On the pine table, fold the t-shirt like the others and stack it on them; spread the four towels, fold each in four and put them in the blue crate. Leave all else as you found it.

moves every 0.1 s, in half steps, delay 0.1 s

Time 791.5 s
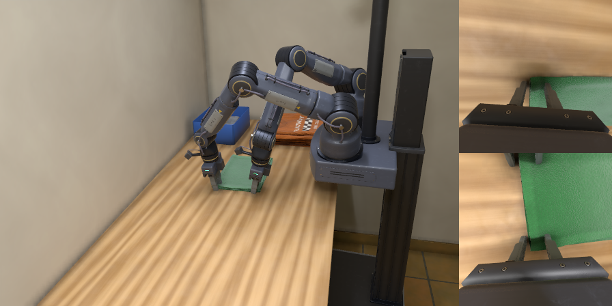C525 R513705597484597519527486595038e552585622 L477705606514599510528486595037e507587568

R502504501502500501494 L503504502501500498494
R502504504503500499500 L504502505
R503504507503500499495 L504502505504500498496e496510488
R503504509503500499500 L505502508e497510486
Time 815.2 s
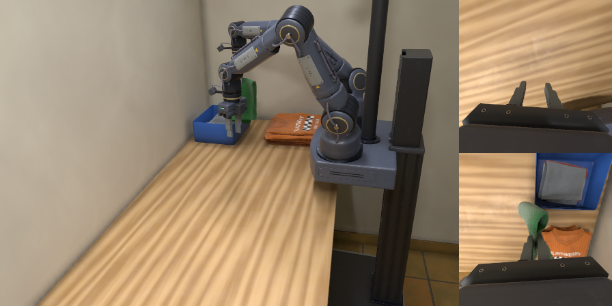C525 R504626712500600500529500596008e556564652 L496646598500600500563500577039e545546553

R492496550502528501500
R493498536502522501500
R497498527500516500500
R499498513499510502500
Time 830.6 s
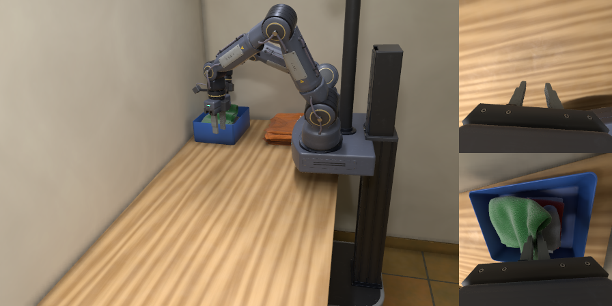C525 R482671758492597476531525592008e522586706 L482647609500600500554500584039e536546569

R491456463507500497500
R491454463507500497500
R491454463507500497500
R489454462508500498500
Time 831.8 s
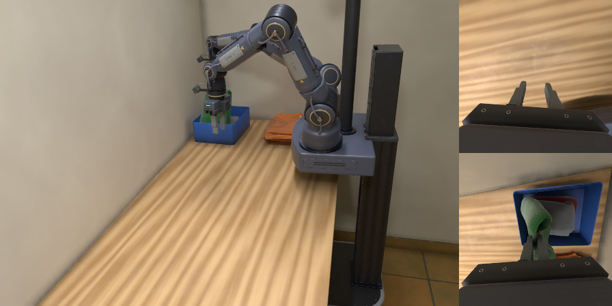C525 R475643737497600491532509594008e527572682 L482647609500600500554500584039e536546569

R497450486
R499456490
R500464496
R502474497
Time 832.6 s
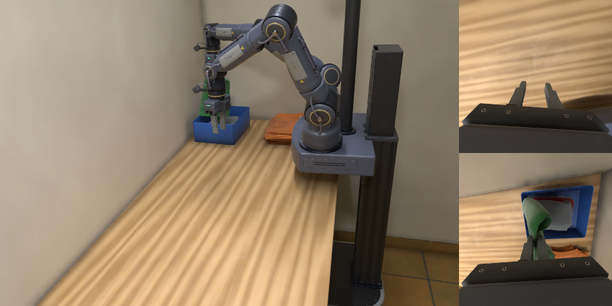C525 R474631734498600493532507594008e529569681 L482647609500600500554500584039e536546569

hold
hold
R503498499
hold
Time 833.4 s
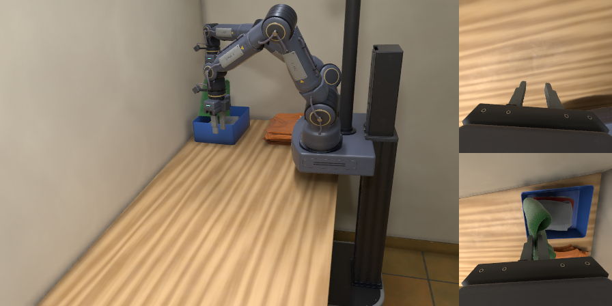C525 R474631734498600493532507594008e529569681 L482647609500600500554500584039e536546569

hold
hold
hold
hold
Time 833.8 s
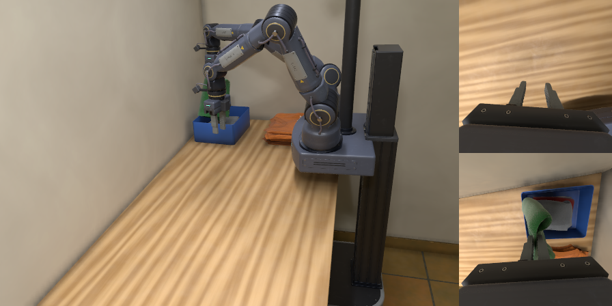C525 R474631733498600493532507594008e529569681 L482647609500600500554500584039e536546569

hold
hold
hold
hold
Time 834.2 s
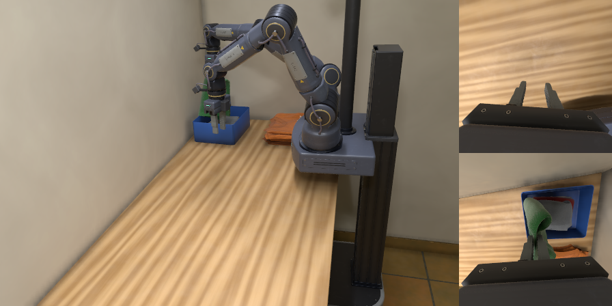C525 R474631733498600493532507594008e529569681 L482647609500600500554500584039e536546569

hold
hold
hold
hold
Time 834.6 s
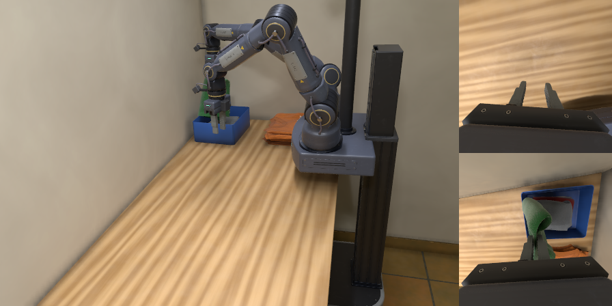C525 R474631733498600493532507594008e529569681 L482647609500600500554500584039e536546569

hold
hold
hold
hold
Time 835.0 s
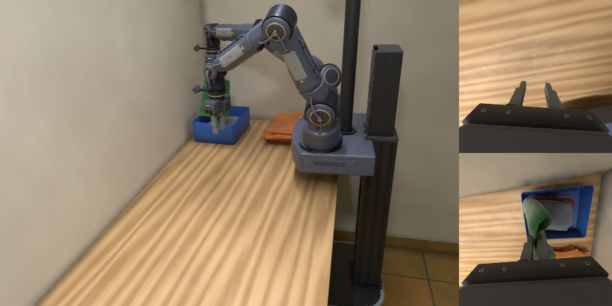C525 R474631733498600493532507594008e529569681 L482647609500600500554500584039e536546569

hold
hold
hold
hold
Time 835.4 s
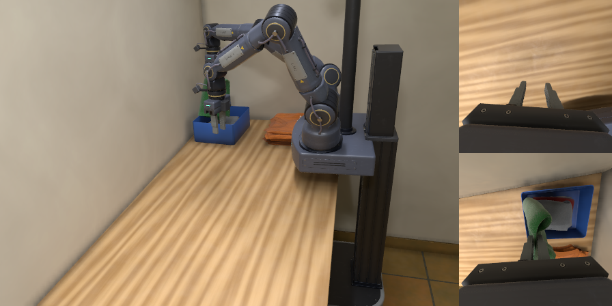C525 R474631733498600493532507594008e529569681 L482647609500600500554500584039e536546569

hold
hold
hold
hold
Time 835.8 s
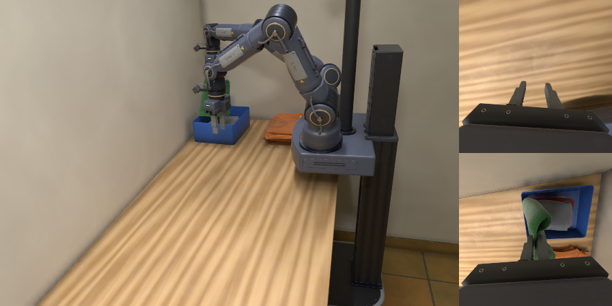C525 R474631733498600493532507594008e529569681 L482647609500600500554500584039e536546569

hold
hold
hold
R500490496503500499500
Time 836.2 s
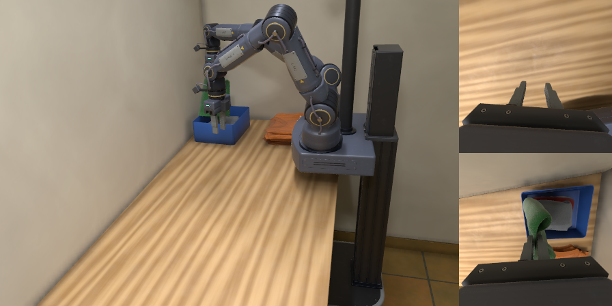C525 R474631733498600493532507594008e529569681 L482647609500600500554500584039e536546569

R499480490504500500500
R497470479506500499500
R496468473506500499500
R490478460507500497500
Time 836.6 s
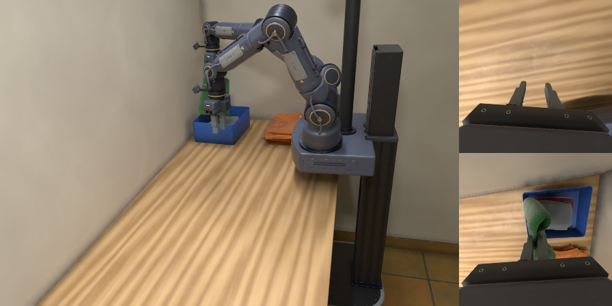C525 R473627731498600495532505595008e530568678 L482647609500600500554500584039e536546569

R486492451
R484500444504500498500
R484502447503500499500e504502472
R484506444504500500500
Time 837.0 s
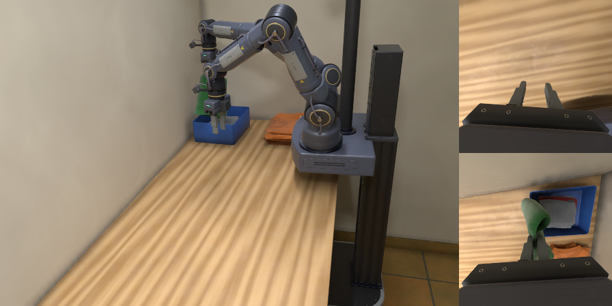C525 R470625721500600498532502595008e531568671 L482647609500600500554500584039e536546569

R486510448504500500500
R489524455
R489536462501500498500
R494546480
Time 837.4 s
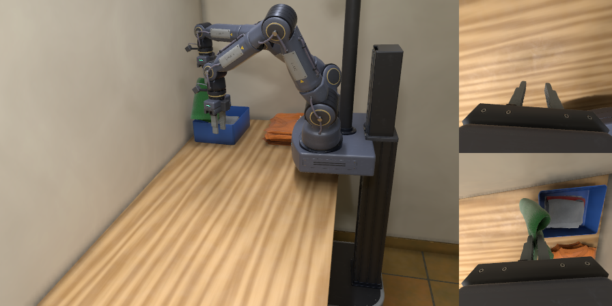C525 R466629711500600500532500595008e531571665 L482647609500600500554500584039e536546569

R501550498
R510542521499500502500
R516532539497500501500
R520518551496500502500
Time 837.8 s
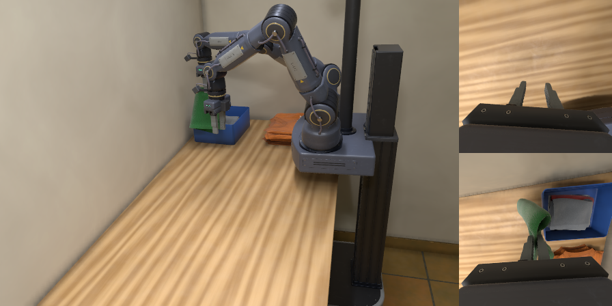C525 R467639712500600499532501595008e529573665 L482647609500600500554500584039e536546569

R520512553495500504500
R519512552493500503500
R520516551492500502500
R519522548492500502500
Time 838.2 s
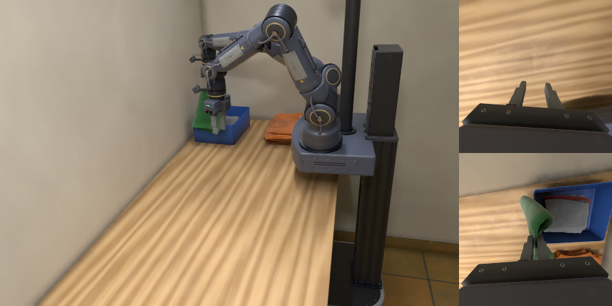C525 R470642722498600494532506595008e528572673 L482647609500600500554500584039e536546569

R517528547492500505500
R517530544492500505500
R518532542491500503500
R516532541491500503500
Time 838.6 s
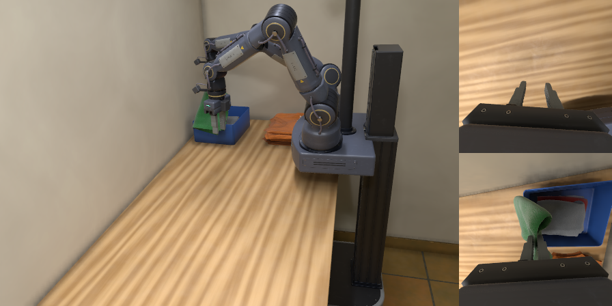C525 R474649732496599488532513594008e526574681 L482647609500600500554500584039e536546569

R515534540491500503500
R515536540491500503500
R515538540491500503500
R516538541491500503500
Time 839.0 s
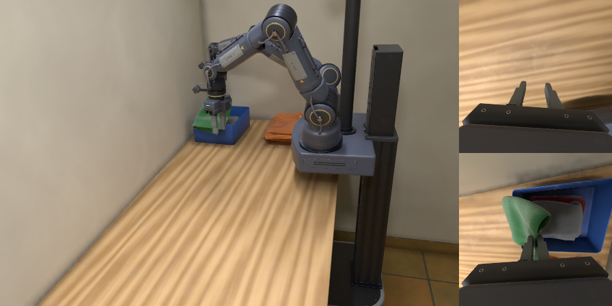C525 R476656740494598482531519593008e524577690 L482647609500600500554500584039e536546569

R516536539492500502500
R516536539492500502500
R516538539492500505500
R516540539492500505500
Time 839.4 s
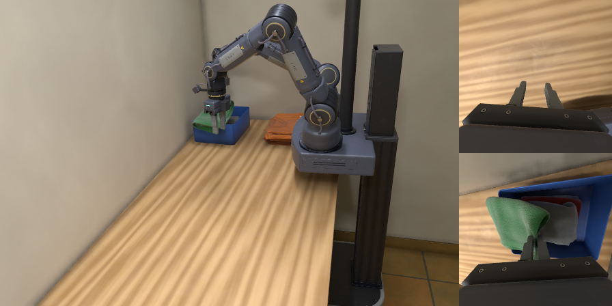C525 R479664748493597477531524592008e523582700 L482647609500600500554500584039e536546569

R516538539493500503500
R516536539492500502500
R516534539491500503500
R515534540492500505500
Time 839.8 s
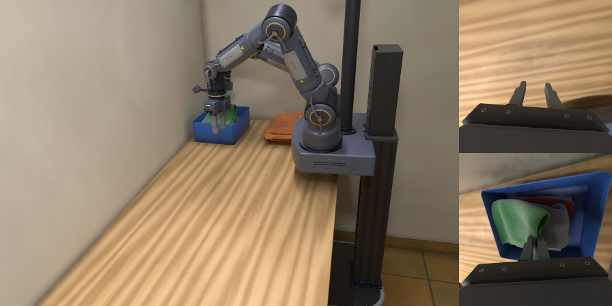C525 R482672756491595472530530590008e522589710 L482647609500600500554500584039e536546569

R516534539493500503500
R514532537
R511526531496500502500
R509520523
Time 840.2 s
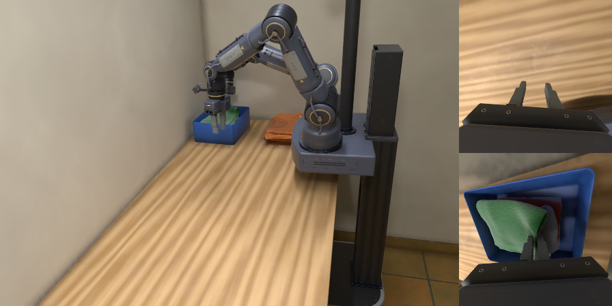C525 R484679764489594468530534589008e523595719 L482646609500600500554500584039e536546569

R509512515
R505506508
hold
hold
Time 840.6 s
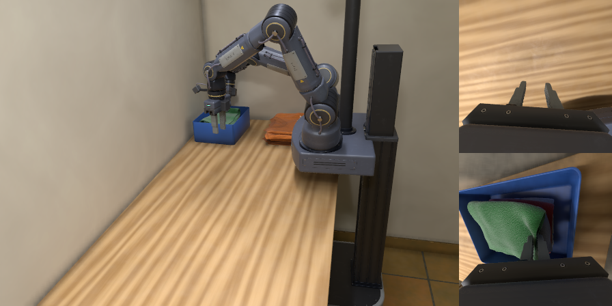C525 R485682767489594467530535589008e524597721 L482646609500600500554500584039e536546569

R503498499
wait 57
R501498498500500500504
hold
R503498499501500498510
hold
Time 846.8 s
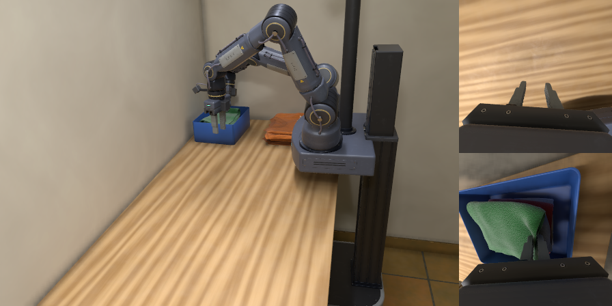C525 R485682767489594467530534589008e524597721 L482647609500600500554500584039e536546569

R502498501500500500503
R502498501
R504498505502500501507
R505496508504500500500
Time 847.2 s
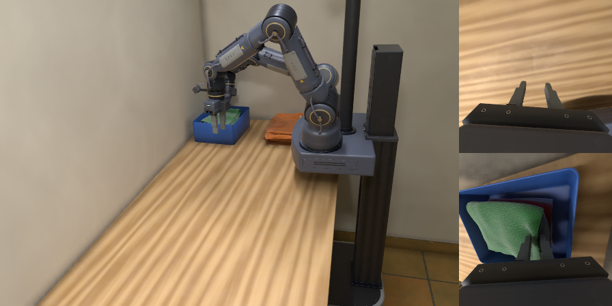C525 R485682768489594468530534589017e524597721 L482647609500600500554500584039e536546569

R505490510508500498511
R503484509510500495500
R503476507512500496500
R504472505512500496500
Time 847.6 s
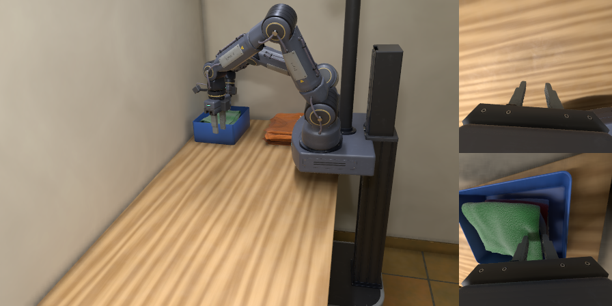C525 R486680770491596473531528591028e523596719 L482646609500600500554500584039e536546569

R505468503512500496500
R503466502511500498500
R501466498508500498503
R501466498508500498500
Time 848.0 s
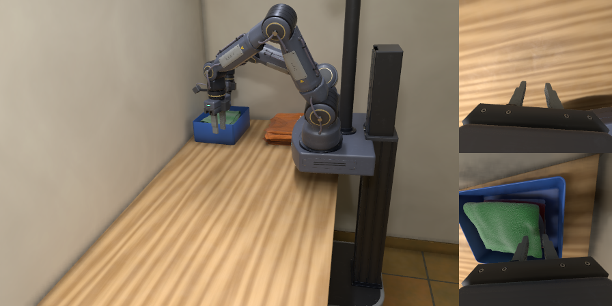C525 R486673771493598481531520593028e523591714 L482647609500600500554500584039e536546569

R502466497508500495500
R500468496508500495500
R500470493507500497500
R502472494507500500500
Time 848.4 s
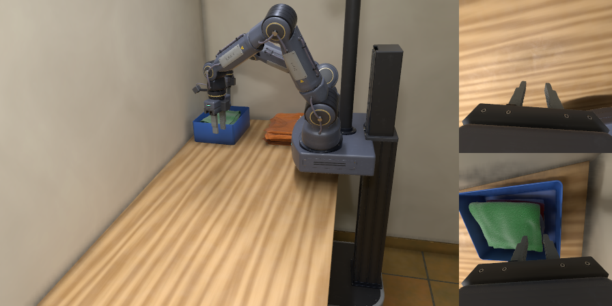C525 R486667770496599486532514594031e523588710 L482647609500600500554500584039e536546569

R502478494506500499500
R500484496
R500490496503500499500
hold
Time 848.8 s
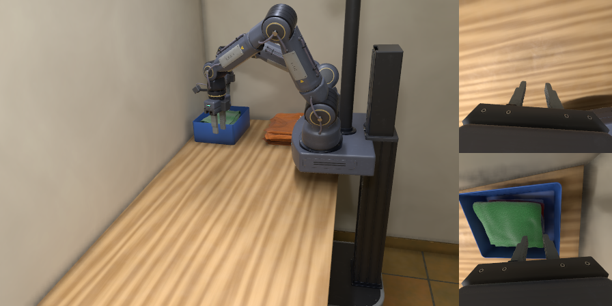C525 R486663769497599490532511594031e523586707 L482647609500600500554500584039e536546569

hold
hold
R500490488501500498500
R499482476504500498503
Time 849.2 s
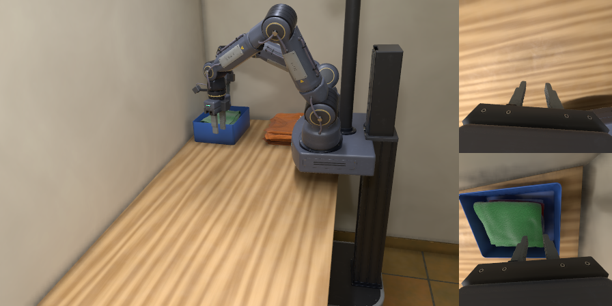C525 R486662769497600491532510594031e523585706 L482647609500600500554500584039e536546569

R499472461508500498500
R501468451511500498505
R498464440511498498500
R497462434510498495506
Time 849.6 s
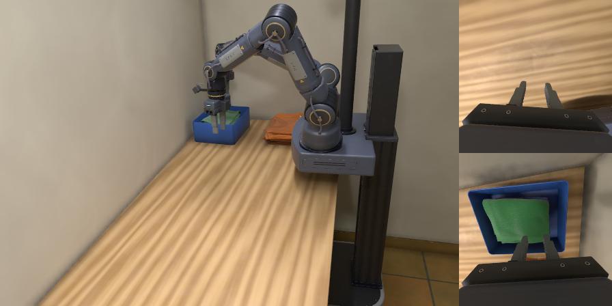C525 R485656759498600497531503595036e523579694 L482647609500600500554500584039e536546569

R495464430507498497500
R495468430503496499500e517472444
R497472434500496500500
R498478444498496499500
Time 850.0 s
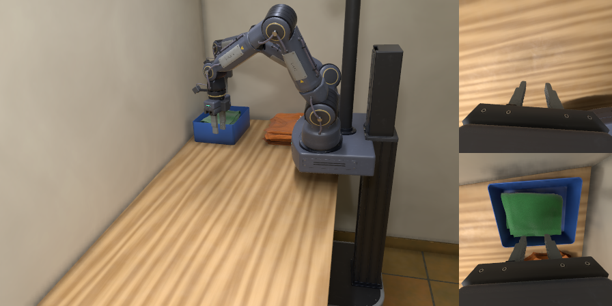C525 R484650745499600500529500596037e526573681 L482647609500600500554500584039e536546569

R498484458
R498490470500498500500
R502494482
hold
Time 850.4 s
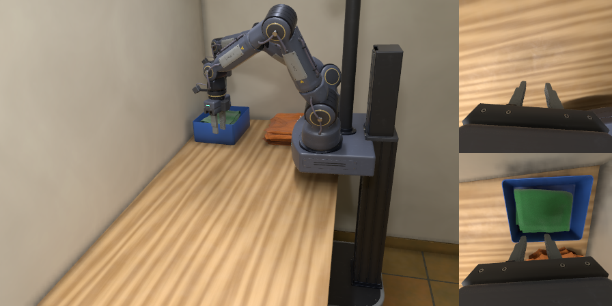C525 R483648738500600500528500596037e528571676 L482647609500600500554500584039e536546569

hold
hold
R501500498500492500500
R502502497500486500500
R505504496502478501500
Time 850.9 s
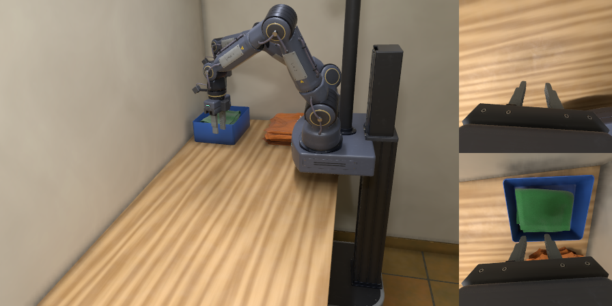C525 R483648738500600500525500597037e528571676 L482647609500600500554500584039e536546569

R508506495502472501500
R508508495501466503500
R506512494501462503500
R507514493502462504500
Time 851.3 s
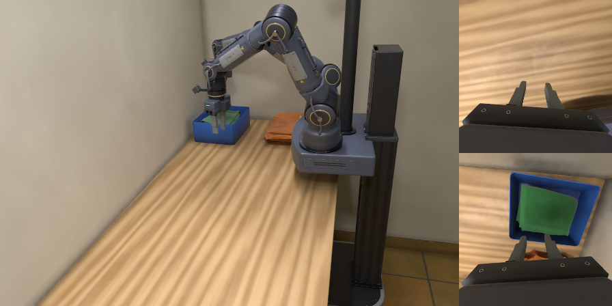C525 R484649737499600501504499600037e530569675 L482647609500600500554500584039e536546569

R507514493503460502500
R507516493503460502500
R506518494503460502500
R508518495501462503500
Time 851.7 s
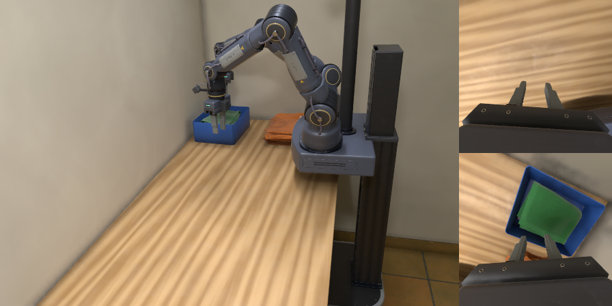C525 R485653736497600502476497597037e531567675 L482647609500600500554500584039e536546569

R506518494501462503500
R508520495502462501500
R506522494503462502500
R506522494503462502500
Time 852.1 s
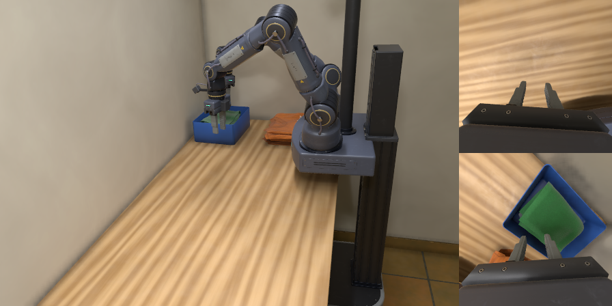C525 R486657735495600502450496587037e532566676 L482647609500600500554500584039e536546569

R506522494503462502500
R508524495503462502500
R508528495505460503497
R506530494505462503500e504492517
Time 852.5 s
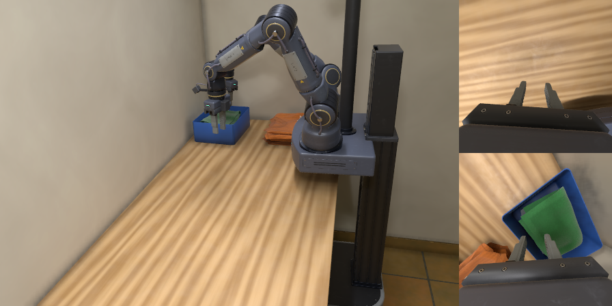C525 R487662733492600503429493570037e533565678 L482647609500600500554500584039e536546569

R504532493506462506500e504494519
R505534496504462505500e501498520
R505536496505462503500e497502519
R504532498505466503500
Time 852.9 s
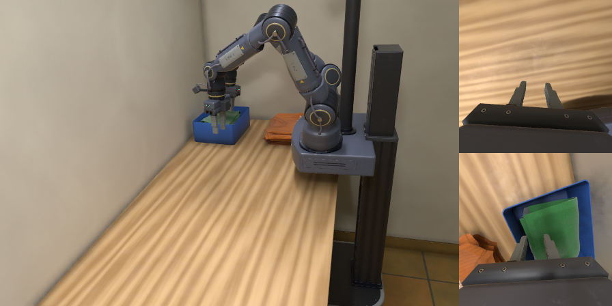C525 R488670733489599504413488547034e533564682 L482647609500600500554500584039e536546569

R504528498505472503500
R506522499503480502500
R504514498502486501500
R501506498502492501500
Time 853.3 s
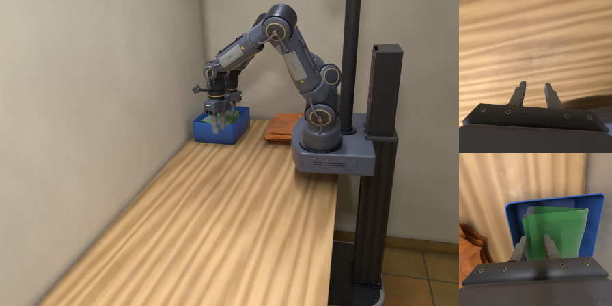C525 R488675732486599504406486530034e533564685 L482647609500600500554500584039e536546569

hold
R503498499
hold
R503500499
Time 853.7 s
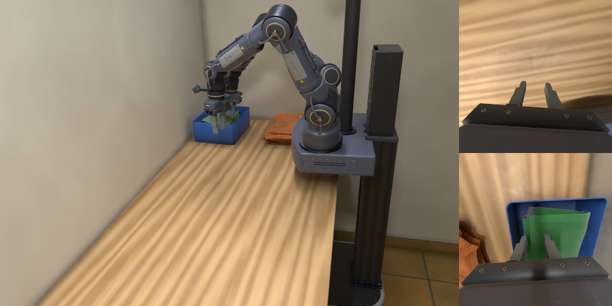C525 R488676732486599505405485528034e533564685 L482647609500600500554500584039e536546569

R502504501501500503500
R502510501500500504500
R501516503501500506500
R499520502502500508500
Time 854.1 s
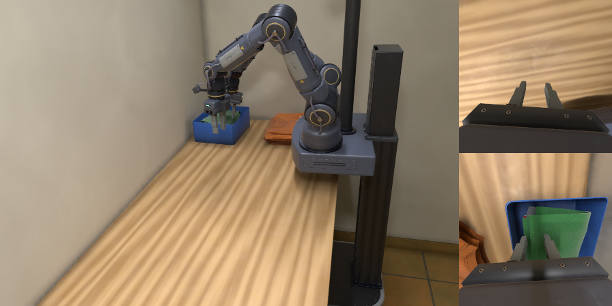C525 R488677732484599504405484528034e533564687 L482647609500600500554500584039e536546569

R499524502503500509500
R501526503503500509500
R502528501502500508500
R502528501
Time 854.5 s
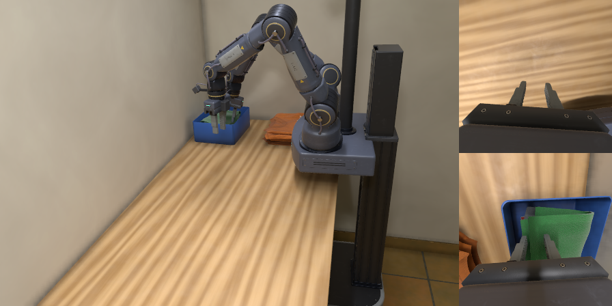C525 R488683732478597507406477527034e532565691 L482647609500600500554500584039e536546569

R501526498
R501522498500500500497
R503516499500500500509
R502510501
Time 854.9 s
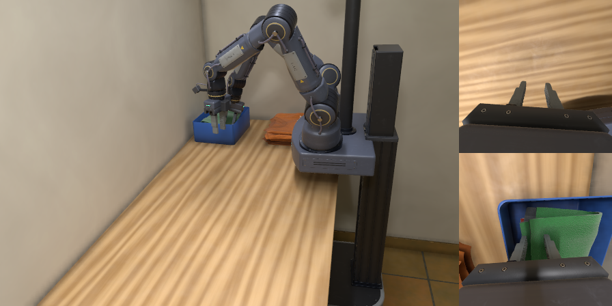C525 R488688732477597507407476527034e531568693 L482647609500600500554500584039e536546569

R503506499
hold
R503500499
hold
